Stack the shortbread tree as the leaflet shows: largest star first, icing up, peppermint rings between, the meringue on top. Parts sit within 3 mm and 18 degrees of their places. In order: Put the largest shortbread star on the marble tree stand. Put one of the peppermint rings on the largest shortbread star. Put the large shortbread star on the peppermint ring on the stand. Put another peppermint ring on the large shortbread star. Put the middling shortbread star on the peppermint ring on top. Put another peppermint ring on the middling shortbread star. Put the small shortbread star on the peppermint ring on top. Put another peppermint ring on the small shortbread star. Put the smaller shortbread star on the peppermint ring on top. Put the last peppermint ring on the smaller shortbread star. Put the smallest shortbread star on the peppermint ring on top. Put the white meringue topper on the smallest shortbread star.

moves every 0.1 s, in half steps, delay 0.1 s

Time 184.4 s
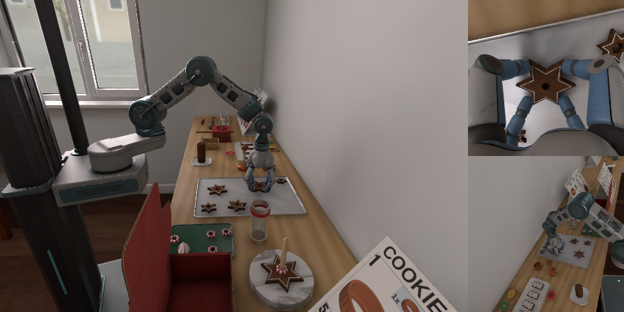C525 R530631467500600500562499422069t500456657i545500657m500544657r455500657e474521474

R497480493
R490474486
R479478468
R467486450
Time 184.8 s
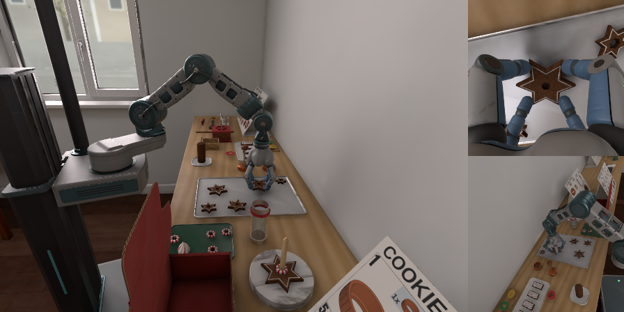C525 R529628466500600500562500422069t500456657i545500657m500544657r455500657e472519473

R457492436
R453498428
R451500423
R450500423e477492466
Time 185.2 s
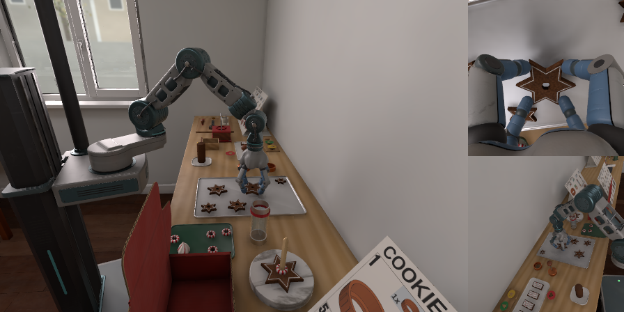C525 R521626454501600500562500422069t500456657i545500657m500544657r455500657e467514467

R451500427
R454502434
R466506446
R476512462
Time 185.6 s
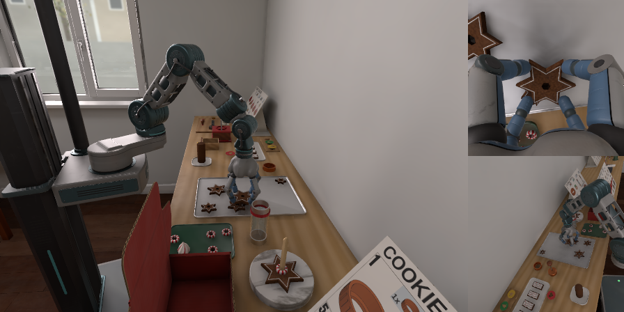C525 R510626438501600500562500422069t500456657i545500657m500544657r455500657e462512460

R487512482
R495510493t500501500i498499500r502499500
Ri499500500m500499500r501500500
Rt500499500i501500500m500501500r499500500
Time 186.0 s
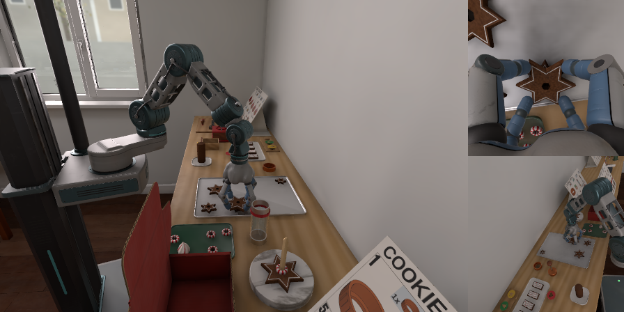C525 R507629433500600500562500422069t500456657i545500657m500544657r455500657e462512457

Rt500497500i503500500m500504500r497500500
Rt500497500m500503500r497500500
hold
R500502500m500502500
R500504500t500499500i501500500r499500500
R500508500
